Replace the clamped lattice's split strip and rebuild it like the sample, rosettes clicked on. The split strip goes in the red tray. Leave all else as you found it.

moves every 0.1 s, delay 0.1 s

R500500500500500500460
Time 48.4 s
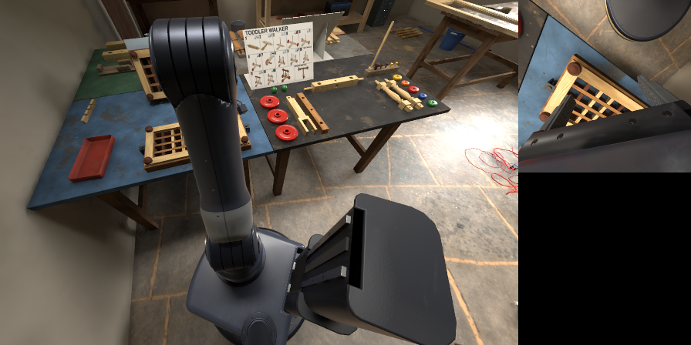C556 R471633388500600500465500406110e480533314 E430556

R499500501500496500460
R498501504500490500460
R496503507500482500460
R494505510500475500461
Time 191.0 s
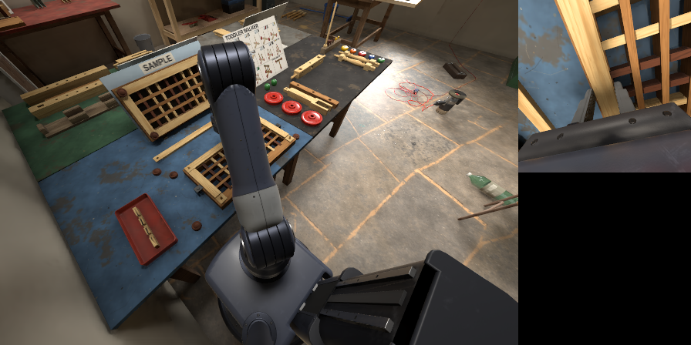C556 R464659401500600500573500432039e486549338 E454556

hold
hold
R501497499
R500489500
R496481502
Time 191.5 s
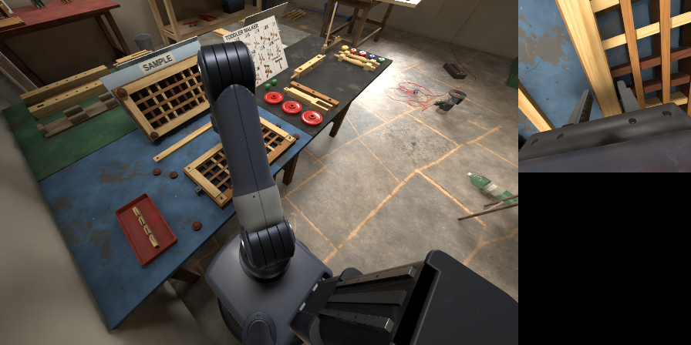C556 R464659401500600500573500432045e486549337 E454556

R481481508
R465486515
R456493520
R454498522
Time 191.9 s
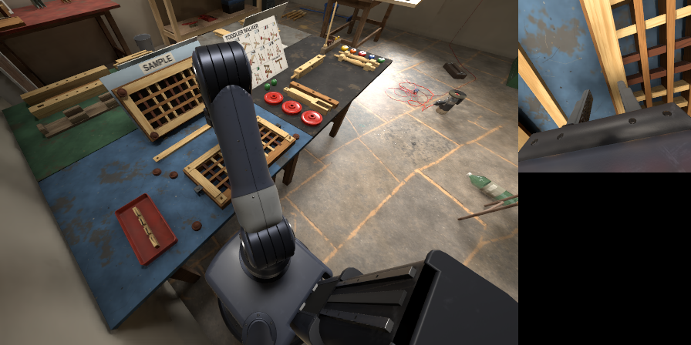C556 R456652405500600500573500432045e482549337 E454556

R454500522
R453501521
R456505520
R460510518
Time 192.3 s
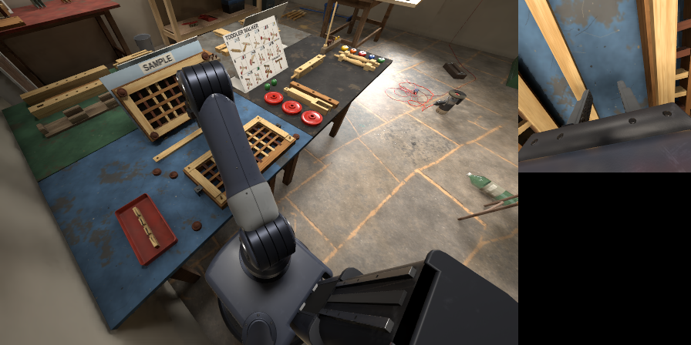C556 R435652415500600500573500432045e471562345 E454556

R472515512
R486516507
R495510503
hold
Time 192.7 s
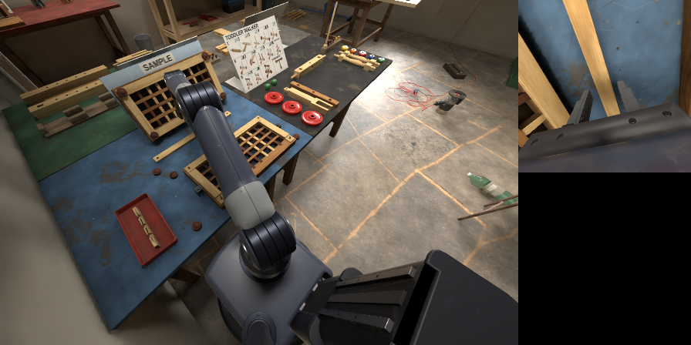C556 R423657420500600500573500432045e464575350 E454556

hold
hold
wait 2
R502499500
hold
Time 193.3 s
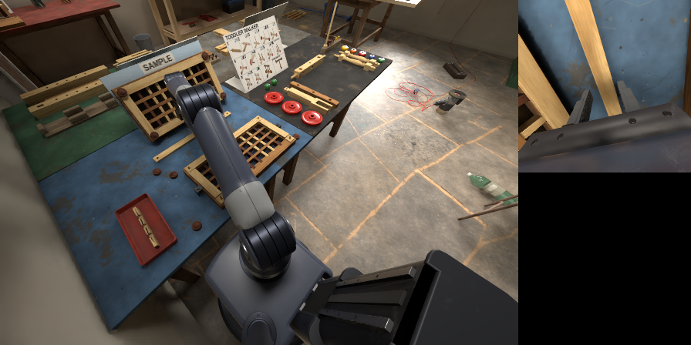C556 R422659421499600500573500432045e464576351 E454556

hold
R500499499500499500500
hold
R501501499
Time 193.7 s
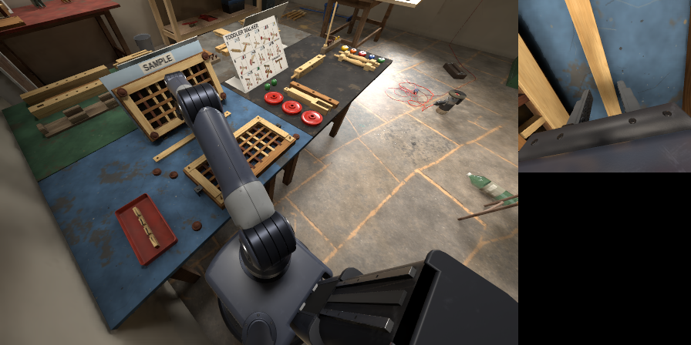C556 R422658421499600500574500432045e464576351 E454556

R501510499
R501519500
R500520500
R501515499
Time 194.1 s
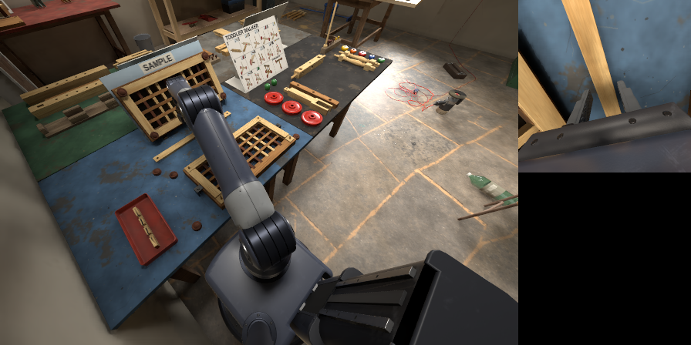C556 R423664421500600500574500432045e463578351 E454556

R501507499
hold
hold
R500499499500500500472
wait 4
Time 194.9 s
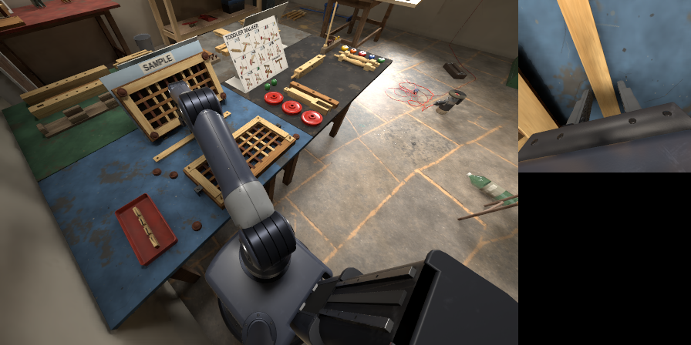C556 R422667421500600500574500432045e463579352 E454556

hold
hold
hold
hold
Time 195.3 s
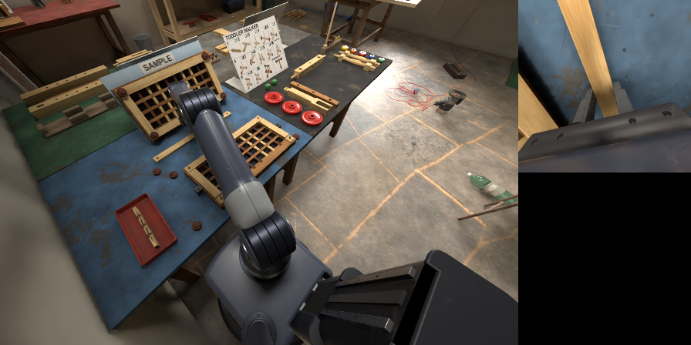C556 R422667421500600500574500432032e463579352 E454556

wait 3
R501487500
R502474499
R509463494
R518460487
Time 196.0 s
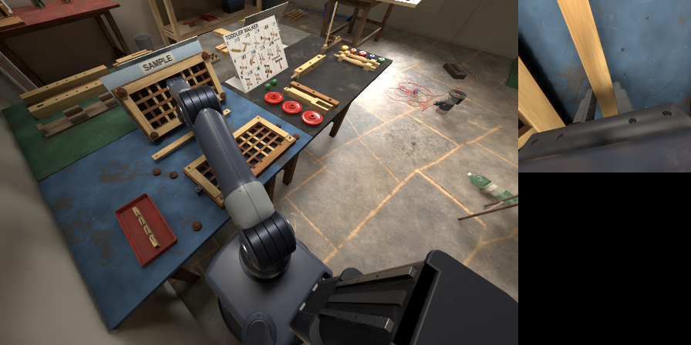C556 R423662421499600500574500432031e464577351 E454556

R529466480
R537479474
R541491472
R543496471
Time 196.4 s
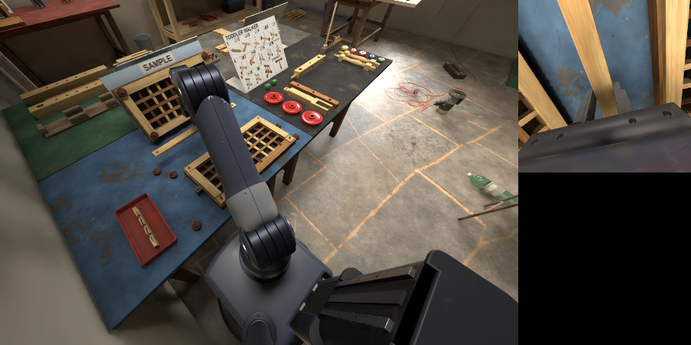C556 R434649413499600500574501432031e472559343 E454556

R543498471
R544499471
R544499471
R543499470
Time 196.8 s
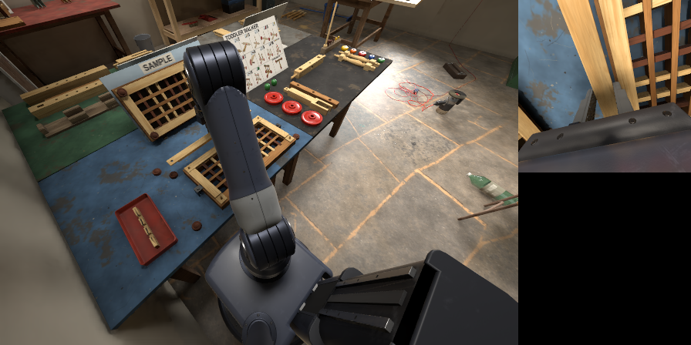C556 R453648400499600500574501432031e482546333 E454556

R543499470
R544499471
R544499471
R543499471
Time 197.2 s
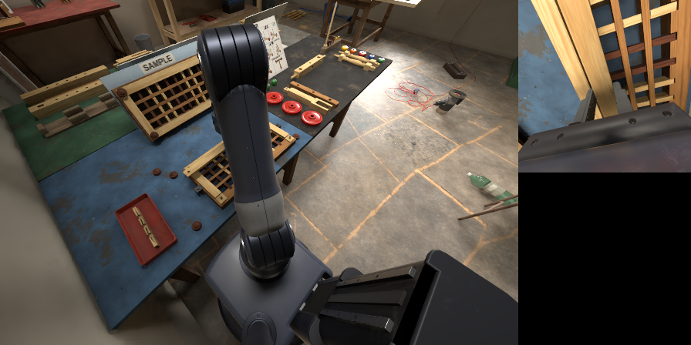C556 R472648387499600500574501432031e492538323 E454556

R543499470
R542500471
R540503473
R536507476
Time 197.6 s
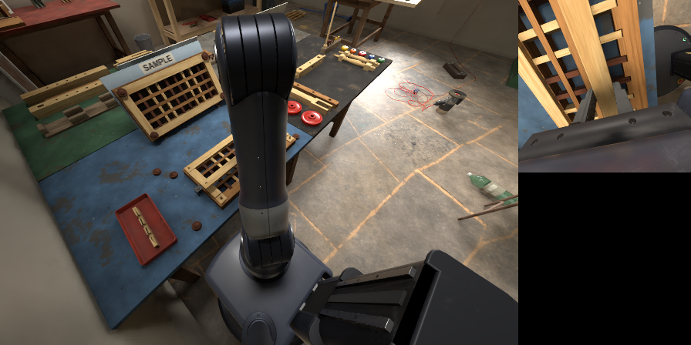C556 R490648374499600500574501432031e500532313 E454556

R523512485
R510514494
R502509499
hold
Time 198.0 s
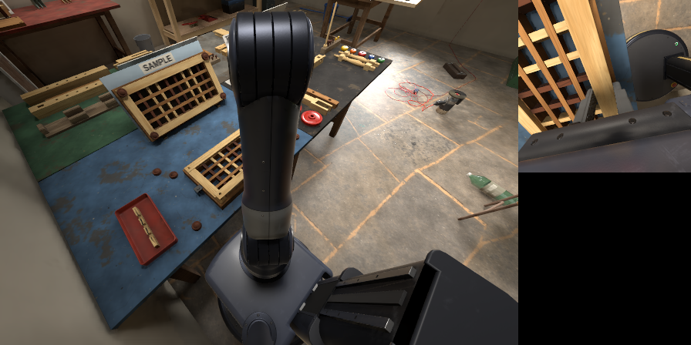C556 R501653367500600500574500432031e503531312 E454556

hold
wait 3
R499500500
hold
hold
